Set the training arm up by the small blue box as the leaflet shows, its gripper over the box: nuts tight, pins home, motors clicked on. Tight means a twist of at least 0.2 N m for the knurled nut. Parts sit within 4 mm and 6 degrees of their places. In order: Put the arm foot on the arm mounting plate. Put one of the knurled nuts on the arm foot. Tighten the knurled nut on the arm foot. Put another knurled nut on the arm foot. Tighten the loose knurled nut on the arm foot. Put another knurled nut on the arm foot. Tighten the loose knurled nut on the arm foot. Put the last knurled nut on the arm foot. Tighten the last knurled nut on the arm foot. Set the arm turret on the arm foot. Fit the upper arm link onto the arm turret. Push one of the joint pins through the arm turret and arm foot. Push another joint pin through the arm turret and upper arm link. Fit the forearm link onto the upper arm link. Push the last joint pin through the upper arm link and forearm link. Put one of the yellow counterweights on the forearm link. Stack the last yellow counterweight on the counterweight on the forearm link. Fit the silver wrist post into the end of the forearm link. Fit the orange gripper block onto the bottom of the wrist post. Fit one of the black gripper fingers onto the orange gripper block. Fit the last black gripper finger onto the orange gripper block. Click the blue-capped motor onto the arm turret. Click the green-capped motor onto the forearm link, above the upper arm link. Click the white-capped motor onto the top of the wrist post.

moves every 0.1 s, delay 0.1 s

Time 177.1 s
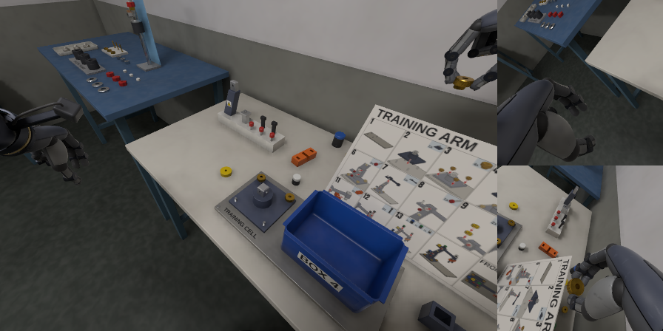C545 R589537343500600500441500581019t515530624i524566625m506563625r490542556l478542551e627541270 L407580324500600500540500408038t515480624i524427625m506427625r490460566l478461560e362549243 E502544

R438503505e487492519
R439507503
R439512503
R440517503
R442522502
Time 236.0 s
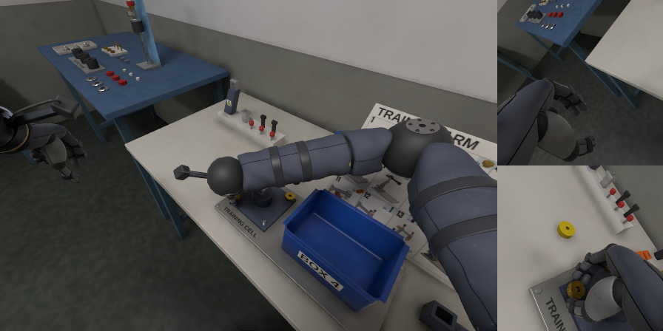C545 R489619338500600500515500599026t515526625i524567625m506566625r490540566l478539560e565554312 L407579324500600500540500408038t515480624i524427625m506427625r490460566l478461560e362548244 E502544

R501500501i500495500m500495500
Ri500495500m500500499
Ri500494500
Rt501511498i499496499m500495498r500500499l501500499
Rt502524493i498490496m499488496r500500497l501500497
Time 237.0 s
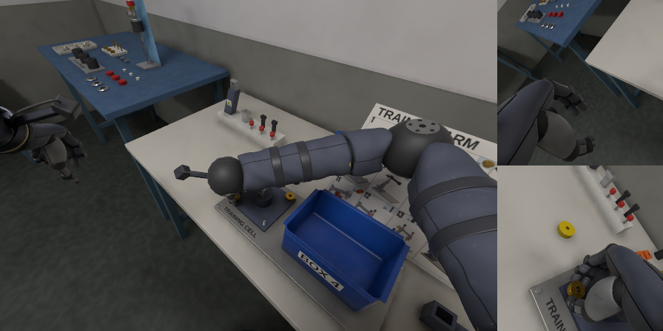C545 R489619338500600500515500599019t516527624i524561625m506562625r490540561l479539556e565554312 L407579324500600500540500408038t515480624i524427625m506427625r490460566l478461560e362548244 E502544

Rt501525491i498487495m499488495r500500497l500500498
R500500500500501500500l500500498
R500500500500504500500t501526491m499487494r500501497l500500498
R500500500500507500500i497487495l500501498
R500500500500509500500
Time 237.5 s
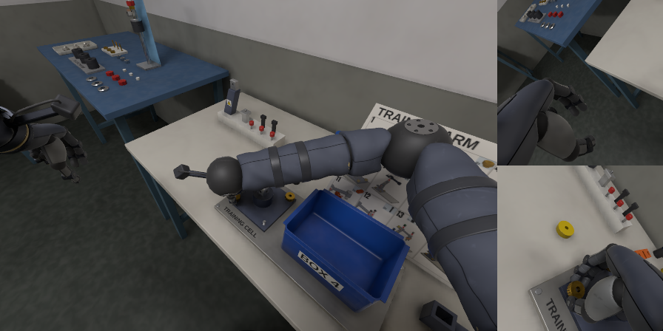C545 R489619338500600500519500598018t515527624i525561625m506561625r491540558l479539553e563554312 L407579324500600500540500408038t515480624i524427625m506427625r490460566l478461560e362548244 E502544

R500500500500510500500t503527490r499501499
R501500500500511500500
R501500500500511500500t505528490i497487495m500487494r499502499l500501499e490500500
R501500500500511500500t506531488i497485494m500485493 Le500497499
R501500500500511500500t507532487m500484492
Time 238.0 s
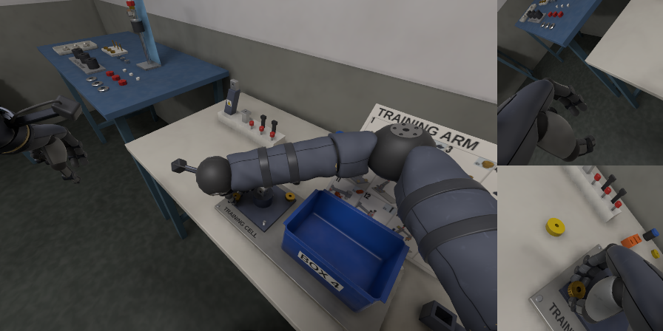C545 R489621338500600500538500593018t512528624i524560625m506562625r490542556l478541551e559558312 L407581324500600500540500408038t515480624i524427625m506427625r490460566l478461560e362549243 E502544

R501499500500511500500
R501500500500511500500t509532487r500501500e491501500
R501499500500512500500
R501499499500512500500
R501500499500511500500t513532487m497482491
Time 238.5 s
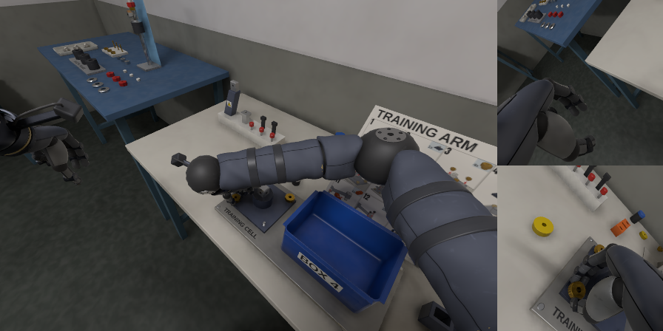C545 R489621338500600500558500581017t509528623i524559625m508563625r490543556l478541551e554559312 L407580324500600500540500408038t515480624i524427625m506427625r490460566l478461560e362549243 E502544

R501500499500510500500
R501499499500509500500
R501499499499508500500t516531487
hold
Rt517531488i496485494
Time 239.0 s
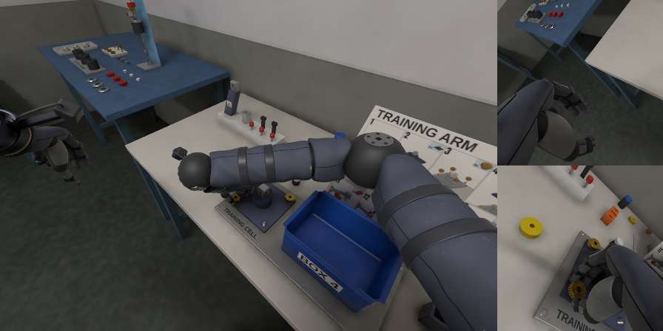C545 R489621338500600500569500573016t508529623i525560625m504562625r490543556l478541551e551561312 L407580323500600500540500408038t515480624i524427625m506427625r490460566l478461560e362549243 E502544

R501499500
Rt518531487i496484493
Rt512520494i497490496m501489495
Rt502504499i499498499m500498499
Rt499499500i500501500m500501500
Rt500498500i500503500m499502500
Rt501497500i500503500m500504500
Rt502495500i500507500m500506500r500499501l500499501
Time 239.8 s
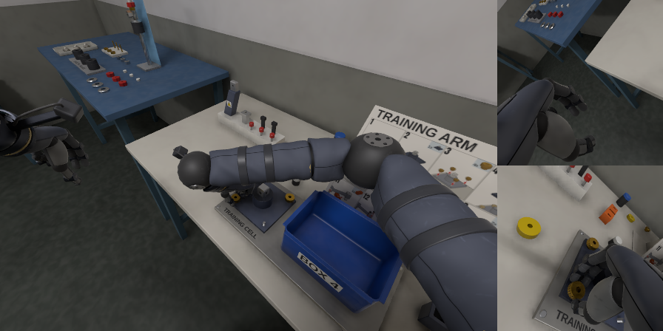C545 R489620338500600500569500572022t508526623i525563625m504564625r490543556l478541551e551560312 L407580324500600500540500408038t515480624i524427625m506427625r490460566l478461560e362549243 E502544

Rt505494500i499509500m501507500r500500503l501498503
Rt505496500m501506500r500498506l500498505
Rt505499501r500499503
Rm501502501r500497504l500500502
R500498500500496500500r500498504l501500502
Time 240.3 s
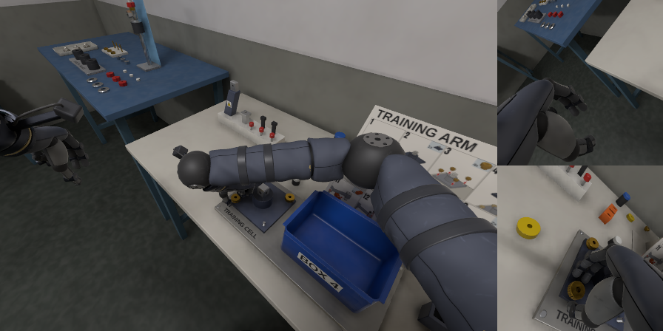C545 R489620338500600500569500572036t514521624i524571625m505572625r490541561l478539556e551560312 L407580324500600500540500408038t515480624i524427625m506427625r490460566l478461560e362549243 E502544

R500493500500488500500t501501500m501500500e508490501
R500492500500479500500e517486501
R501498500500471500500r500501501l500500502e523488501 Le500502500
R501504500500468500500r500501501
R500506500500472500500r500501501l500500502
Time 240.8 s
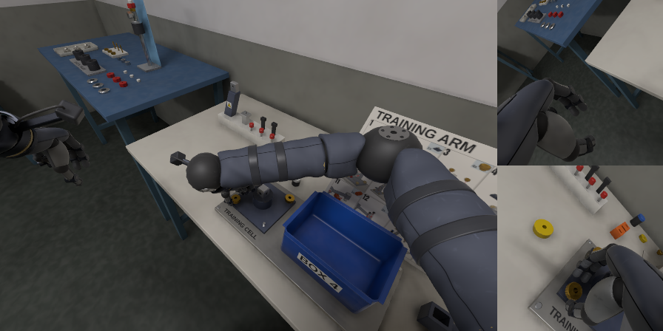C545 R489619338501600500539500592034t515522624i524572625m506572625r490540565l479539558e560555313 L407580324500600500540500408038t515480624i524427625m506427625r490460566l478461560e362549244 E502544

R500504500500480500500t500505500i499496500m500495500
R500503499500490501500
hold
R500500500500500500500t500499500i500497500m500495500
Ri500497500m500495500
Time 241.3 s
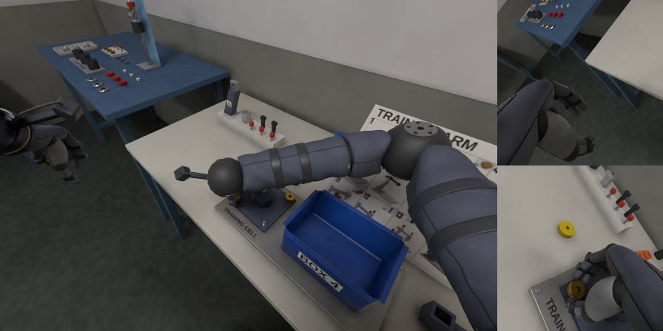C545 R489620338500600500515500599027t515525624i523568625m506567625r490540566l478539560e565555312 L407579324500600500540500408038t515480624i524427625m506427625r490460566l478461560e362548244 E502544

Rm500495500
Ri500497500m500495500
Ri500497501m500501500
Ri500497501m500501500
Ri500496500
Ri500494500
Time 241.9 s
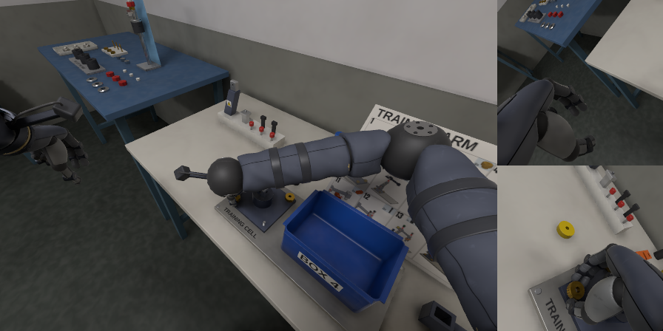C545 R489620338500600500515500599024t515524624i524563626m506564626r490540566l478539560e565555312 L407579324500600500540500408038t515480624i524427625m506427625r490460566l478461560e362548243 E502544

Rt501510498i499494498m500495498
Rt502519495i499491496m500491496r500500497l501500497
Rt502522494i498490496m499490496
Rt502523493i498488496m499490496r500500497
Rr500500497l501501497
Ri498487495
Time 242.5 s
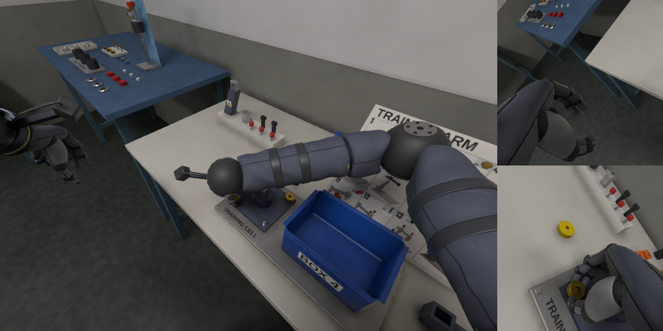C545 R489620338500600500515500599019t515527624i524561625m506562625r490540563l479539557e565555312 L407579324500600500540500408038t515480624i524427625m506427625r490460566l478461560e362548243 E502544

Rt502525492i498486495m500489495r500500497
R500500500500501500500t502528490i497484494m500487494r500500497l500500498
R500500500500504500500t502531487i497483493m500486493l500500498
R500500500500506500500r500501497l500500498
R500500500500509500500t503531488l500501498
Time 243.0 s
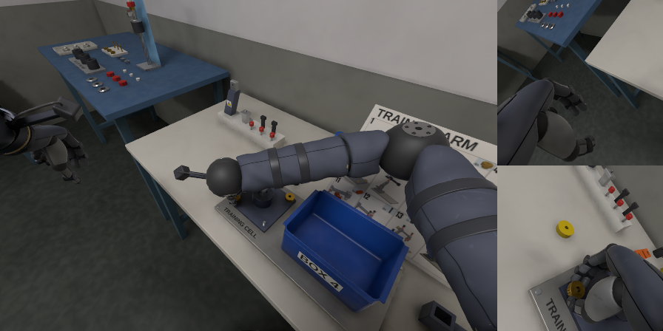C545 R489620338500600500519500598018t515527624i524561625m506561625r490540559l479540553e563555312 L407579324500600500540500408038t515480624i524427625m506427625r490460566l478461560e362548243 E502544

R500499500500511500500
R500499500500511500500e490498501
R500500500500510500500t504526491i497487495m499488495r499501499l500501499
R501499500500511500500t505521493i497490496m499490496
R501499500500511500500
